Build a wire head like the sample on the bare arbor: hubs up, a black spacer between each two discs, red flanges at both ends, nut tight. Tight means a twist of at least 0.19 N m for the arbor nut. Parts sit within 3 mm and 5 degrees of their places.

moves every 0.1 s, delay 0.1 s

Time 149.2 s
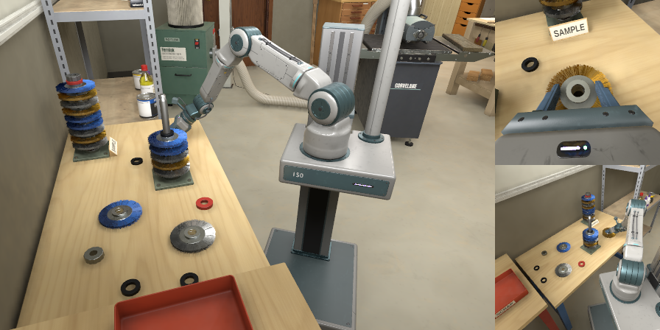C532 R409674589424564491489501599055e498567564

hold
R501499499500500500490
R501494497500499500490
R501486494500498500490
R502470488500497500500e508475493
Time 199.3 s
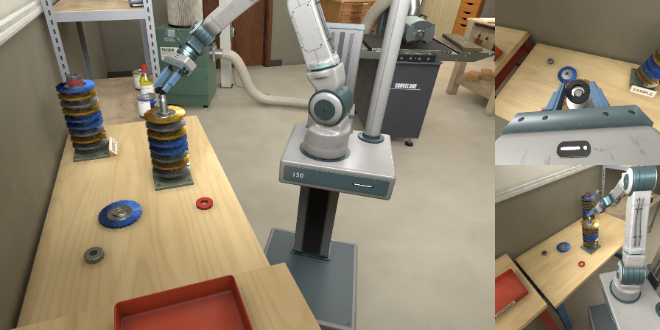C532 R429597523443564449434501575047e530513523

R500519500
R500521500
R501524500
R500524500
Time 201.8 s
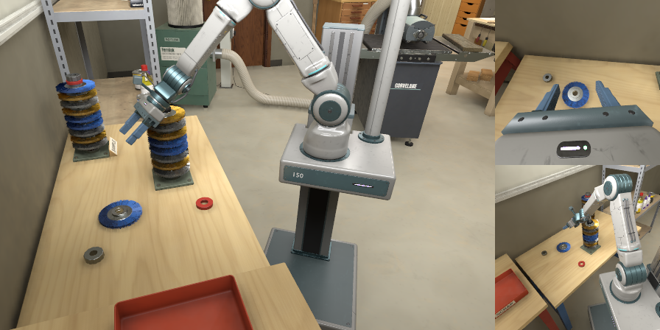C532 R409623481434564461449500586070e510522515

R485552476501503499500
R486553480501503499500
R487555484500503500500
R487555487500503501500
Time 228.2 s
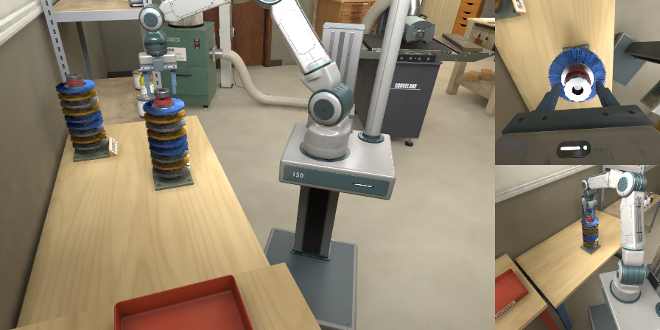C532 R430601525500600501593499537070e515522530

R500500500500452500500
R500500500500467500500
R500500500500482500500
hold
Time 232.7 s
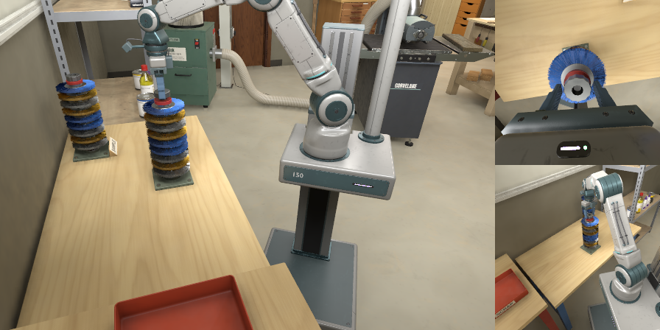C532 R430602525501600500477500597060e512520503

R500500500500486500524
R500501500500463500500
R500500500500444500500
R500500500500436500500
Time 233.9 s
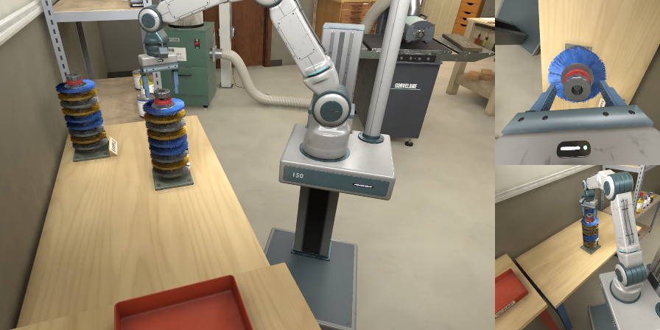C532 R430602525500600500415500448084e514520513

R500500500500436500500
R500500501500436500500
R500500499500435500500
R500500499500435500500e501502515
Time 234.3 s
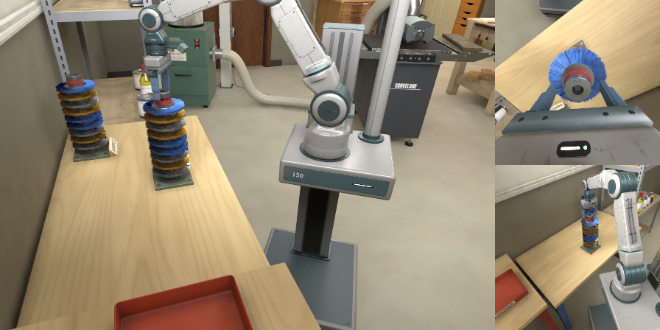C532 R430602525500600500499500400084e514520518

R500500500500435500500
R500500501500436500500
R500500500500436500500
R500500499500435500500
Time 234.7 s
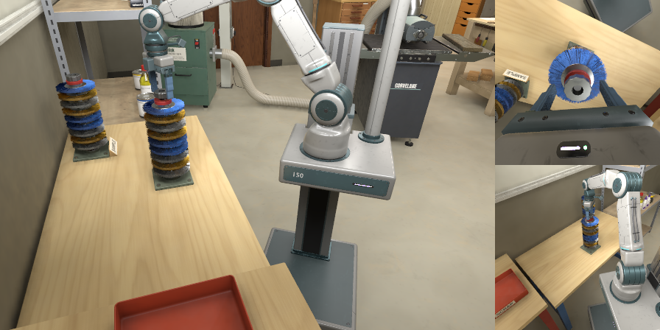C532 R430602525501600500578500437084e515521524

R501500500500435500500e501504516
R500500500500435500500
R500500501500449500460
R500500500500473501460
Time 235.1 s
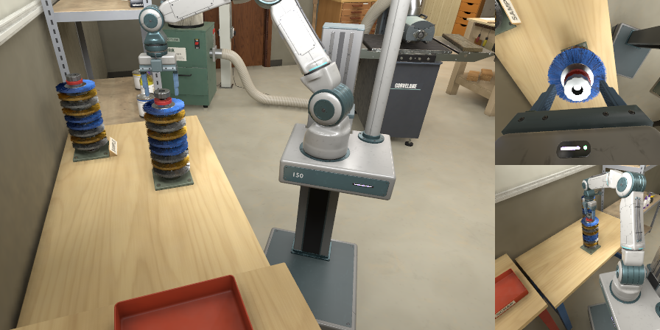C532 R430602525501600500598499522084e515523529

R500500499500492501460
R500499499500499500484
hold
hold
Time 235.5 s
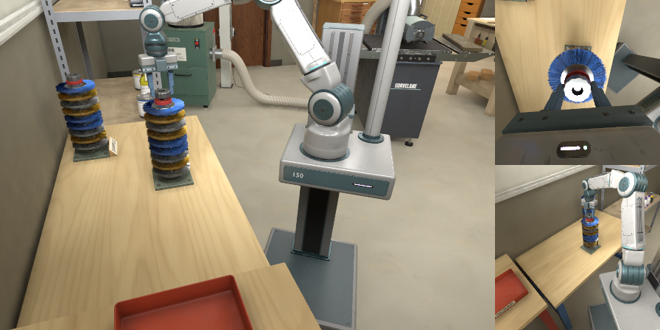C532 R430602525500600500589500545050e515523531

R500499500500514500500
R500500500500538500500
R500500500500557500500
R500500499500564500500e500496487
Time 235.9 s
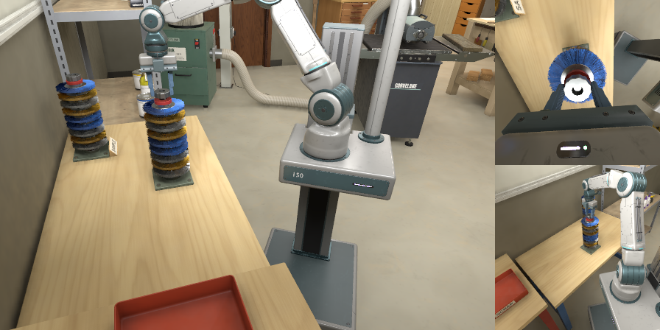C532 R430602525500600500599500514050e515522529

R500500499500564500500
R500500499500564500500
R500500499500565500500
R500500500500565500500
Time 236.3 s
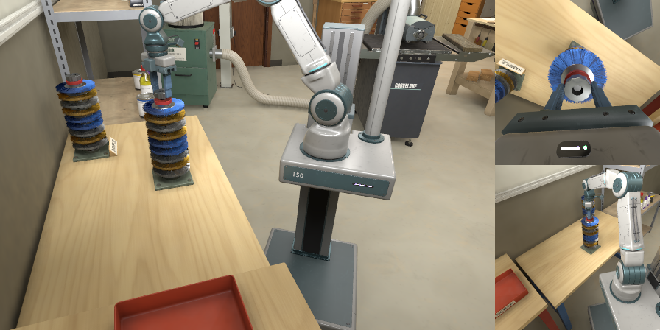C532 R430602525500600500573500431050e515521524

R499500500500565500500e499499489
R499500500500565500500
R499500500500565500500
R499500500500565500500
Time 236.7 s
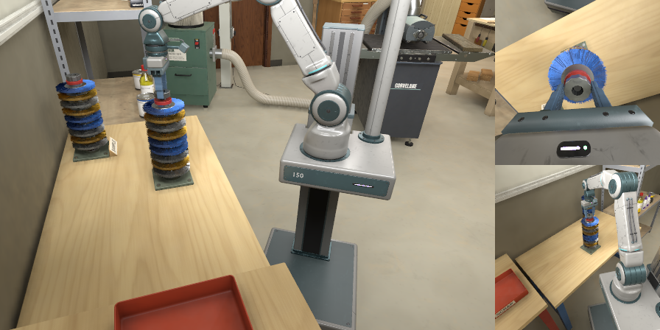C532 R431602525500600500491500400050e514520518

R499500500500564500500
R499500500500564500500e499499491
R499500500500565500500
R499500500500565500500
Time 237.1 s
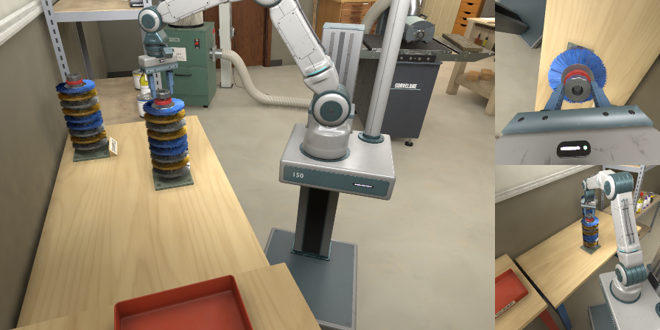C532 R430602525501600500417500444050e514520513

R500500500500565500500
R500500500500565500500
R500500500500565500500
R500500500500565500500e498501491
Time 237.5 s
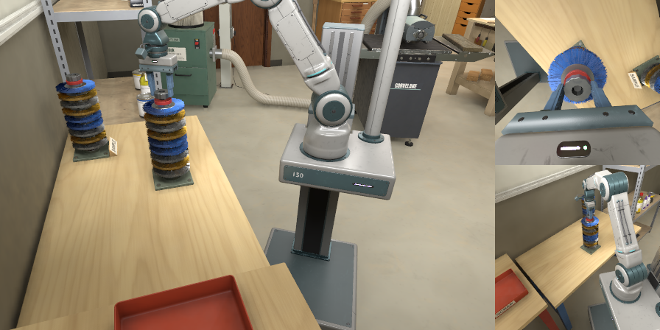C532 R430603525500600500405500531050e513520508

R500500500500565500500
R500500500500565500500
R500500500500551500500
R500499500500527500500
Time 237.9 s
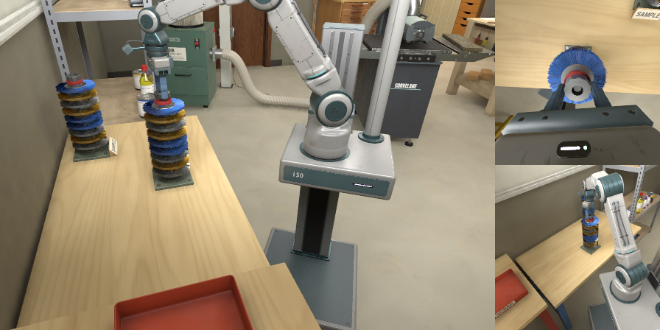C532 R430603525500600500464500593050e512520504

hold
hold
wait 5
R500498500500500500510
hold
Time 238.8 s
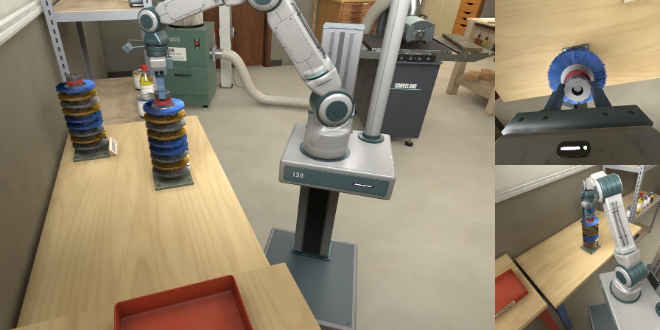C532 R430603525500600500477500597050e512521502

hold
hold
R500501500500487500524
R501500500500463500500
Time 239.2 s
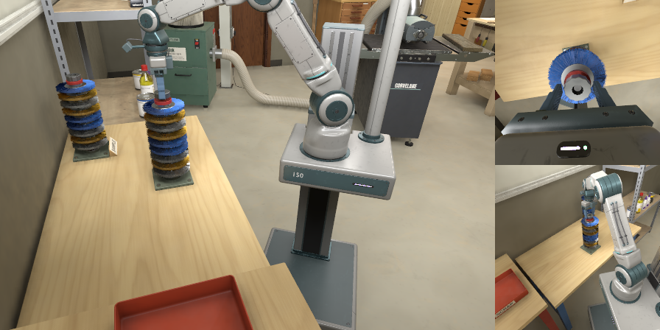C532 R430602525500600500477500597060e512520502

R501500500500444500500
R500500500500436500500e503499515
R500501500500435500500
R500500500500435500500
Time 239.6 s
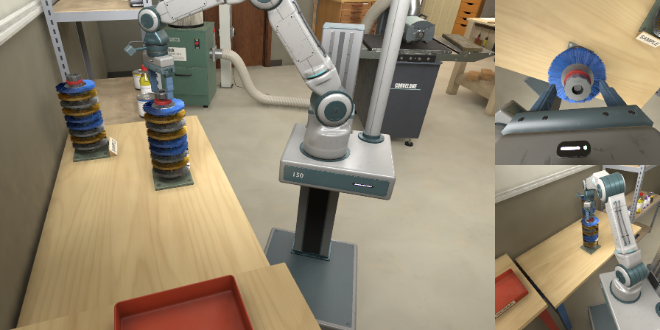C532 R430602525500600500423500563084e512520506

R500499500500435500500
R500499500500436500500
R500500500500436500500
R501500500500435500500e502500514
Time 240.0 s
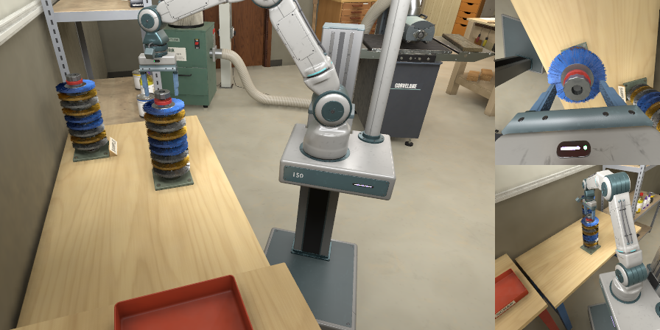C532 R430602525500600500402500479084e513520511

R500500500500435500500
R500500501500435500500
R500500499500436500500
R500500499500436500500
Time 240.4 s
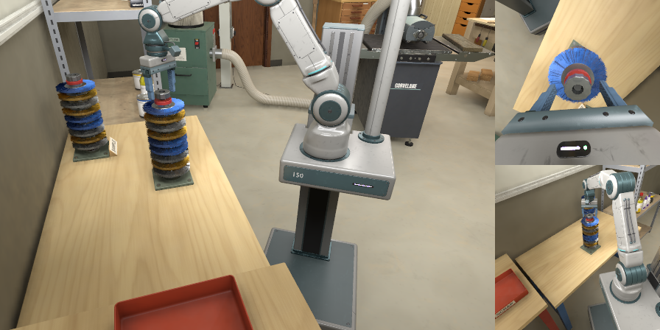C532 R430602525500600500456500410084e514520516

R500500500500435500500e501502514
R500500501500435500500
R500500500500435500500
R500500499500436500500
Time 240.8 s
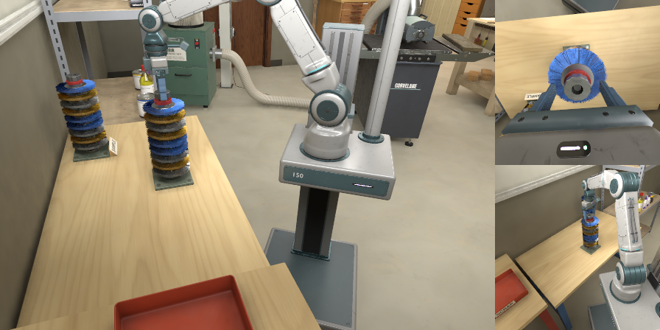C532 R430602525501600500543500410084e514521521

R500500499500436501500e502503515
R500500500500435501500
R501500501500435500500
R500500500500435500500
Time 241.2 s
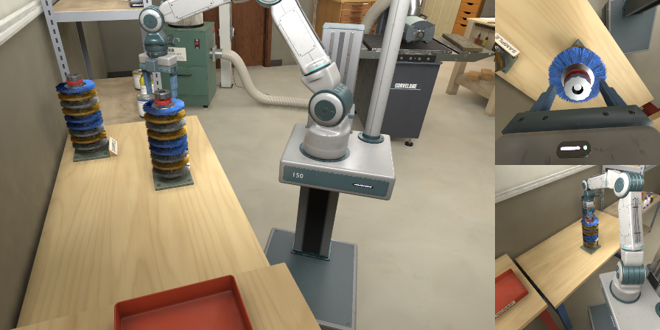C532 R430602525500600500597500477084e515522526

R500500500500449500460
R500499500500473500460
R500500500500492500460
R500500499500499500482
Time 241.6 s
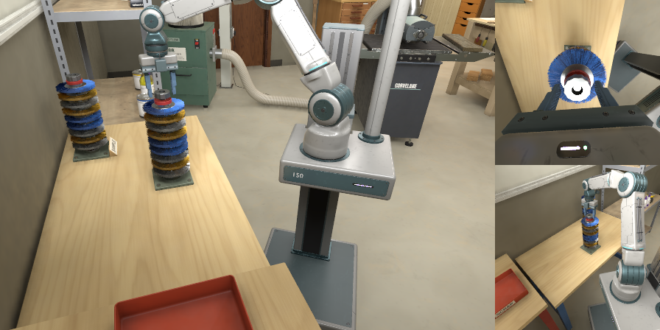C532 R430602525500600500590500544052e515523530

hold
hold
R500500499500514500500
R500500499500538500500e500498494
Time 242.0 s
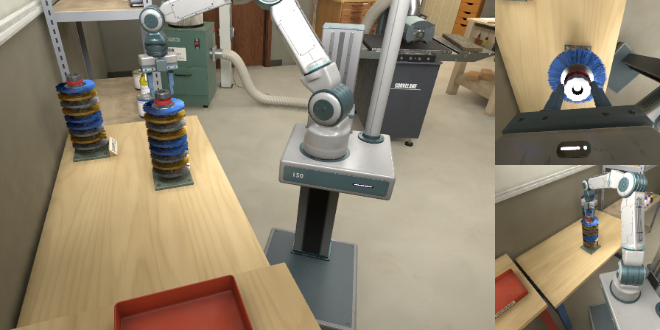C532 R430602525500600500590500544051e515523530

R500501499500557500500
R500501499500564500500
R500501499500564500500
R500501500500564500500
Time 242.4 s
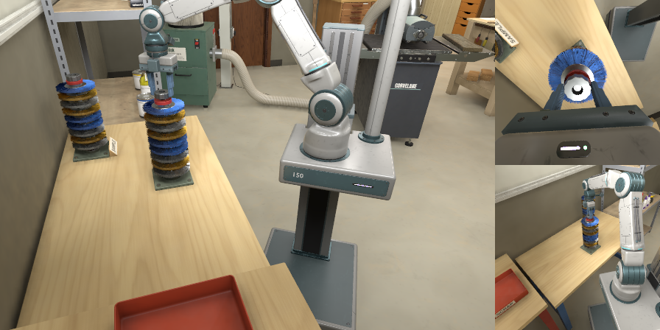C532 R430602525500600500595500469051e515522526

R500501500500565500500e499497488
R500501500500565500500
R500501500500565500500
R499501500500565500500
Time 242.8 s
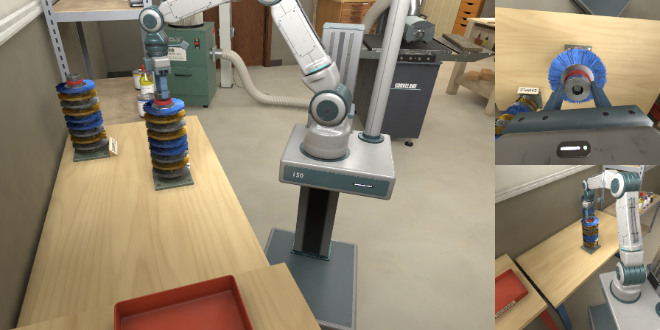C532 R430602525500600500536500407051e515520521

R499501499500565500500
R499501500500565500500e498500490
R499501500500565500500
R499501500500565500500
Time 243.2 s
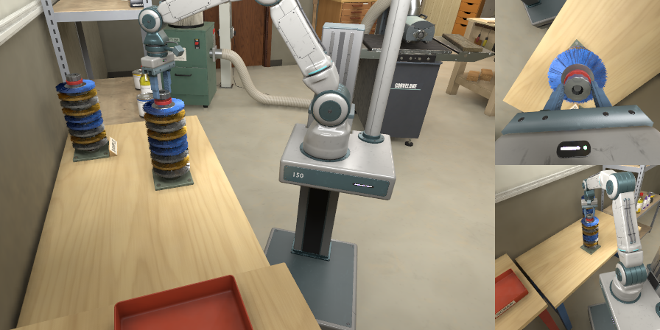C532 R430603525500600500449500414051e514520515

R499501500500564500500
R500501500500564500500
R500501500500565500500e498500491
R500501500500565500500
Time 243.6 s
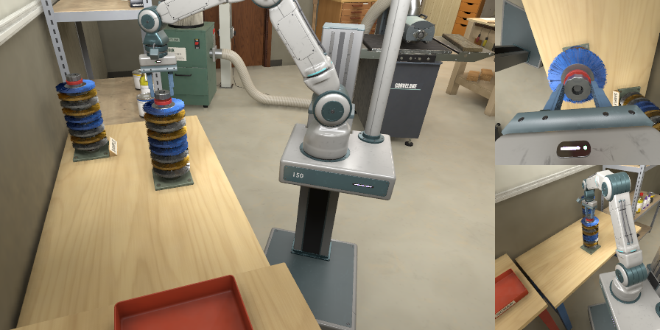C532 R430603525500600500401501486051e513520510

R500501500500565500500
R500501500500565500500
R500501500500565500500
R500501500500565500500
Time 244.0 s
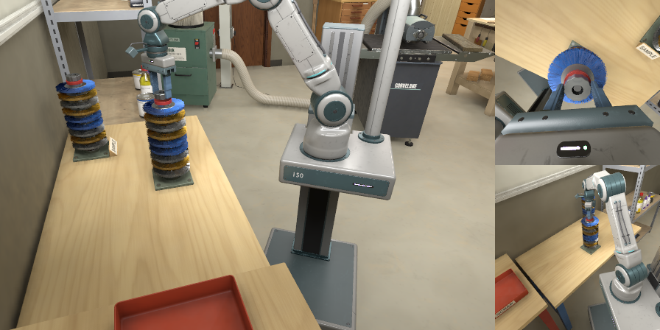C532 R430603525501600500420501560051e512520506

R500500500500551500500e499501493
R500500500500527500500
R500500500500508500500
hold
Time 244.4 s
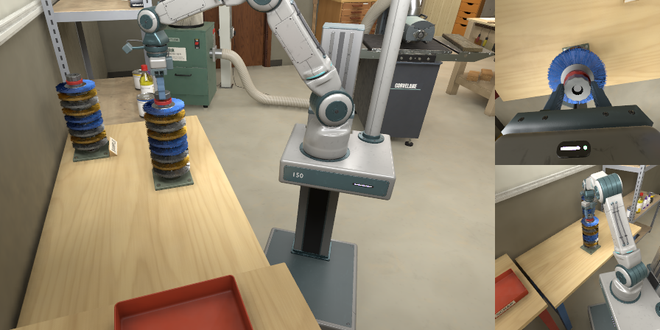C532 R430603525501600500477500597051e511521503

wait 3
R500501500
hold
hold
R500501500500500500510
R500501500500500500509
hold
hold
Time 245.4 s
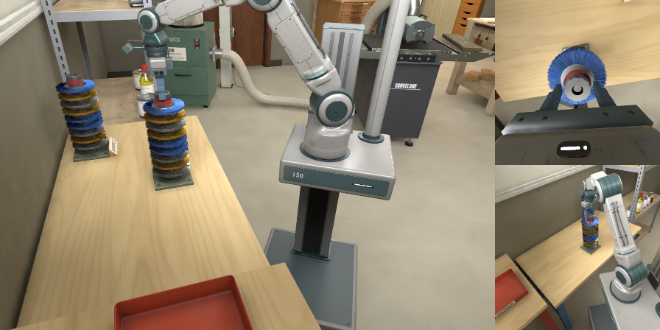C532 R430603525501600500477500597060e511521503

R501500500500487500524
R500500500500463500500
R500500500500443500500
R500500500500436500500
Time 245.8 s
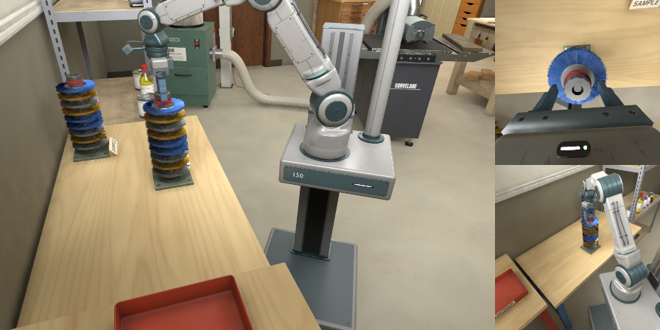C532 R430603525501600500466500594078e512521504

R500500500500435500500
R500500500500436500500e503499515
R500500500500436500500
R501500500500435500500
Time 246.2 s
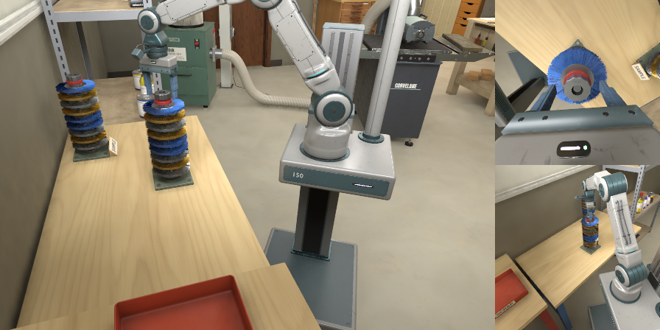C532 R430603525500600500403500523084e513520508

R501500500500435500500
R500500500500435500500
R500500500500436500500
R500500500500436500500e501501514
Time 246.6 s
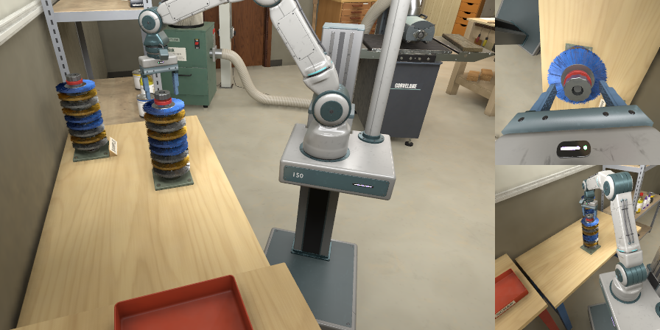C532 R430603525500600500415500448084e514520513

R500500500500435500500
R500500500500435500500
R500500499500435500500
R500500499500436500500
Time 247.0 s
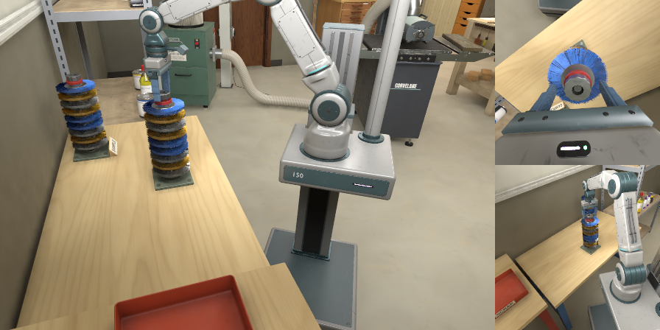C532 R430603525500600500499500400084e514520518

R500500501500436500500e500503516
R500500501500435500500
R500499500500435500500
R500500499500435500500
